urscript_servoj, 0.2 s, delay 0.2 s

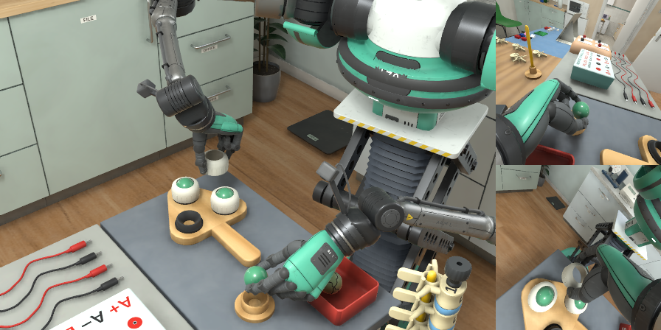R joints 109 57 -112 107 120 -101 -132, 363 -245 94, 0 0 -100, -100 0 0, 50, tips 15 12 124, 23 77 126, 7 78 125, -10 43 57, -22 42 52. L joints 32 29 -39 110 23 -51 81, 556 0 74, 18 -75 -64, -97 -24 1, 22, tips 14 -21 125, 15 -71 126, 7 -45 63, -10 -41 56, -22 -41 51. Torso joints 226. Base. Camera 1106 372 767, -66 -48 -58, -59 81 1
servoj([1.9048, 0.9862, -1.9514, 1.8603, 2.0863, -1.7687, -2.3053]) # right
rq_move(122) # right
set_thumb([0.015, 0.012, 0.124]) # right
set_index([0.023, 0.077, 0.126]) # right
set_middle([0.007, 0.078, 0.125]) # right
set_ring([-0.010, 0.043, 0.057]) # right
set_little([-0.022, 0.042, 0.052]) # right
servoj([0.5628, 0.4989, -0.6795, 1.9124, 0.4068, -0.8844, 1.4111]) # left
rq_move(197) # left
set_thumb([0.014, -0.021, 0.125]) # left
set_index([0.015, -0.071, 0.126]) # left
set_middle([0.007, -0.045, 0.063]) # left
set_ring([-0.010, -0.041, 0.056]) # left
set_little([-0.022, -0.041, 0.051]) # left
set_torso([0.226])
set_base([0.000, 0.000, 0.0000])

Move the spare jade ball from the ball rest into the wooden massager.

servoj([1.9037, 0.9856, -1.9519, 1.8595, 2.0857, -1.7680, -2.3058]) # right
rq_move(162) # right
set_thumb([0.015, 0.021, 0.123]) # right
set_index([0.023, 0.074, 0.124]) # right
set_middle([0.007, 0.073, 0.124]) # right
servoj([0.5643, 0.4963, -0.6787, 1.9132, 0.4079, -0.8871, 1.4105]) # left
rq_move(238) # left
set_thumb([0.017, -0.042, 0.119]) # left
set_index([0.018, -0.050, 0.119]) # left
set_middle([0.007, -0.045, 0.062]) # left
set_ring([-0.011, -0.042, 0.056]) # left
set_little([-0.021, -0.042, 0.051]) # left
set_base([0.000, 0.000, 0.0005])
